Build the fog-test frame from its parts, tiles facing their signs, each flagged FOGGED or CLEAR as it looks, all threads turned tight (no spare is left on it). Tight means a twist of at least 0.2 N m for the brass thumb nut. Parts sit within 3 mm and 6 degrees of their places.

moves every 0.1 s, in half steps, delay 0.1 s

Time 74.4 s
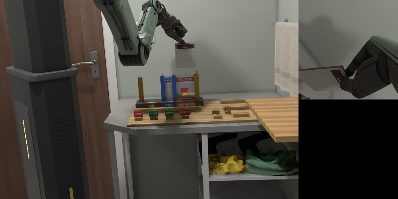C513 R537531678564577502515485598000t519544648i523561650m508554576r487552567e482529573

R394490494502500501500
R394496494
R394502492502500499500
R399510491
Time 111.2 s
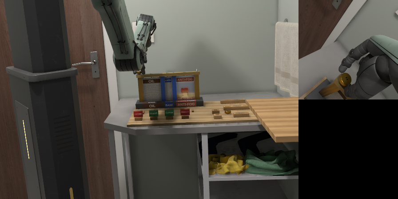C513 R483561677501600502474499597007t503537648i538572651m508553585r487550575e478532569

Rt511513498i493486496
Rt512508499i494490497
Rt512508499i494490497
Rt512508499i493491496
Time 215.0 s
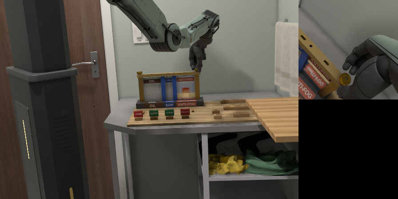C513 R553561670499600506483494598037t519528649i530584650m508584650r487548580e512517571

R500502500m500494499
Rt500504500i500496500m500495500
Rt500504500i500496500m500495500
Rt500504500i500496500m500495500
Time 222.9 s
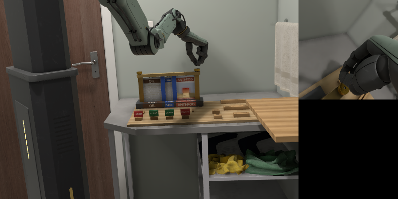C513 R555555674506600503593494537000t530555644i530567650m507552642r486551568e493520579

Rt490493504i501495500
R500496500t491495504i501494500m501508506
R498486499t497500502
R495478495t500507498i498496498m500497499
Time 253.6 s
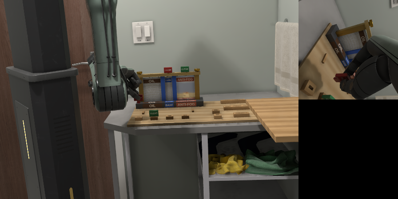C513 R481578626558581504515485598000t519542648i522563650m508553578r487549569e465553509

R523420568
R522424572r500502499
R523428577502502499500
R524434579
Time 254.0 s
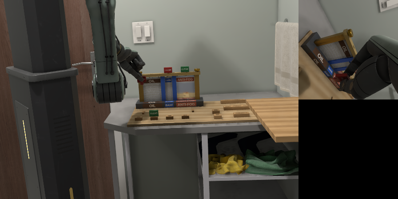C513 R486561641558581503516485598000t519542648i522563650m508554576r487551567e462551528

R527440584
R528448588
R529466593500502500500
R529484593
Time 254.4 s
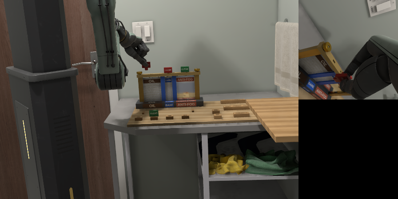C513 R492548661558581503517484597000t519542648i522563650m508554576r487552567e462545550

R523508577502500501500
R516528556
R509534529
R504528509
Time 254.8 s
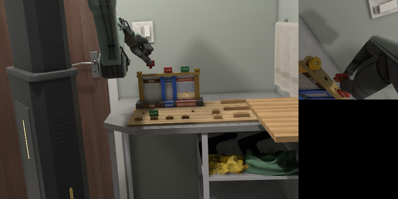C513 R497552677558581502518485597000t519542648i522563650m508554576r487552567e464537564

R500520500
R498510499
Rt503512497i502487495
R500502500
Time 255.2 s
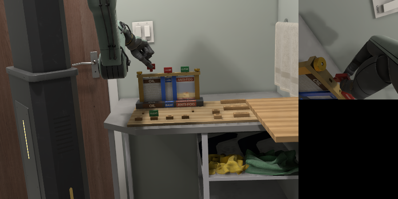C513 R497554677558581503517484597000t519542648i522563650m508554576r487552567e464538563

hold
hold
R499500502496502499500
R499502504490502497500
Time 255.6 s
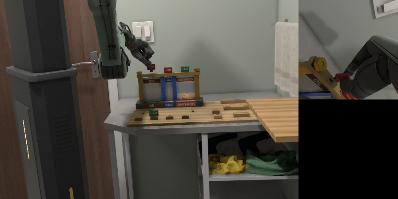C513 R497555677558581502518485597000t519542648i522563650m508554576r487552567e464538563

R499502504488500497500
R499502502490500497500
R499500502494502498500
hold
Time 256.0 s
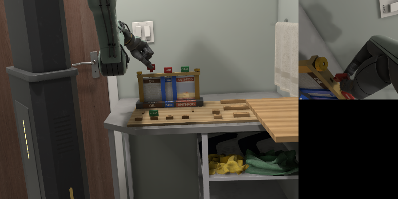C513 R497555677560580496518491598000t519542648i522563650m508554576r487552567e463535567

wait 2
R502500501
R502504501500498500500
R500508500
R501510498
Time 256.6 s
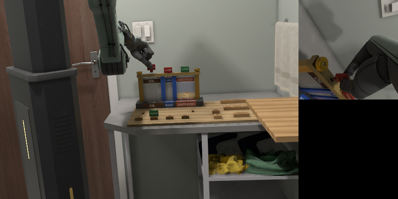C513 R497555678560580496518492598000t519542648i522563650m508554576r487552567e463535567

R501508498
R500508500
R500510500
R500510500
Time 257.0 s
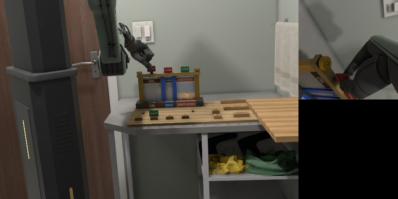C513 R497557677560580496518492598000t519542648i522563650m508554576r487552567e463535567

R500508500
R500508500
R500508500
Rt504512496
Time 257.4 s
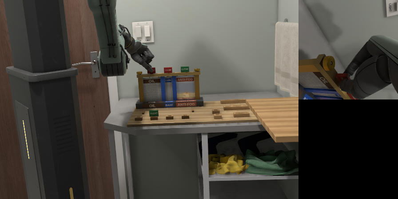C513 R497560677560580496518492598000t519542648i522563650m508554576r487552567e463536566

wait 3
Rt503509497i502490496
Rt501503499i501497499
Rt500499500i500501500
hold
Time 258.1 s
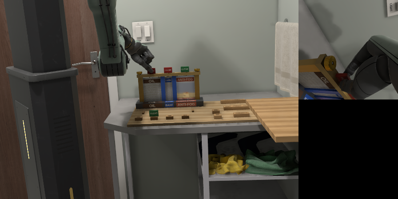C513 R497560677560580496518492598000t519541648i523564650m508554576r487552567e463536566

Rt500499500i499501500
Rt500499500
Rt500497500i499503500
Rt501493500i499509499m500499503r500498504
Ri499511499m500500505r500497507
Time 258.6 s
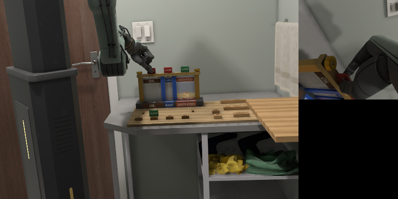C513 R497560677560580496518492598003t519538648i522567650m508554576r487552567e463536566

Rt500496501i499508500m500497507r500497508
Rt500499501m500499508r500498507
Rt500501501m500500505r500499506
Rt500502500m500501505r500500504
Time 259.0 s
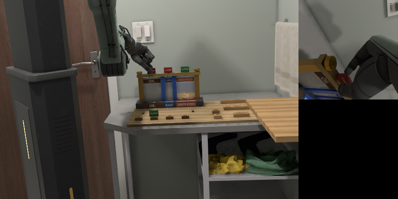C513 R497560677560580496518492598012t520533649i521576650m508551584r487548576e463536566

Rt500503500
hold
R498496499t500499500i500502500m499501502
R494486500t500495500i499505500
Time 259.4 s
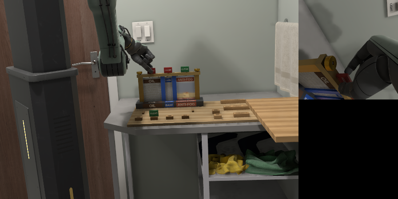C513 R497560677560580496518492598009t520536649i521576650m508552588r487548579e463536566

R487472501t500491500i499509500
R480456497t500490500i499511500
R476444487t500489500i499511500
R475436468t500489500i499511500
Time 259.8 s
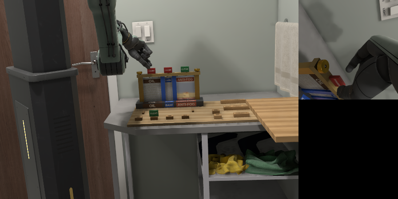C513 R493551676560580496518492598027t519525649i520588650m508553589r487548579e461535568

R477436448t500489500i500511500
R481442441
R486452444
R491464458
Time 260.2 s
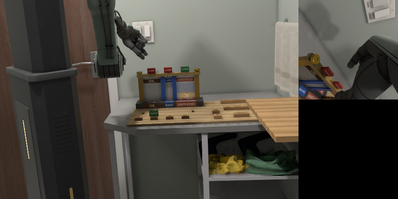C513 R489539666560580497517491598042t519515649i520598650m507553589r487548579e460537565

R493478473
R497490489
R499496498
hold
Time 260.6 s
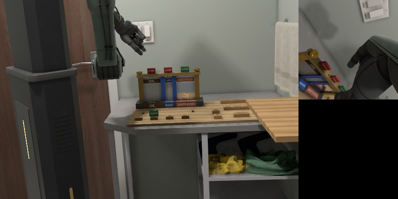C513 R488535661560580496517492598043t519514649i520599650m507553589r487548579e459538563

hold
hold
hold
hold
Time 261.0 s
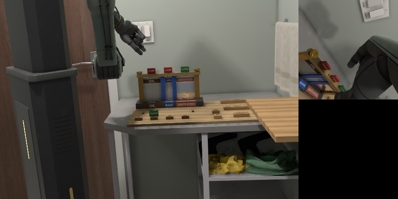C513 R488534661560580496518492598043t519514649i520599650m507553589r487548579e459538563

hold
hold
hold
hold
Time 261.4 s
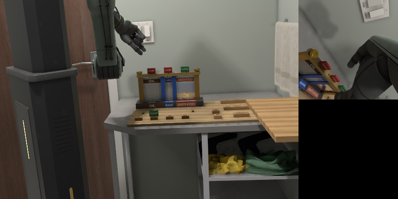C513 R488534661560580496518492598043t519514649i520599650m507553589r487548579e459538563

done
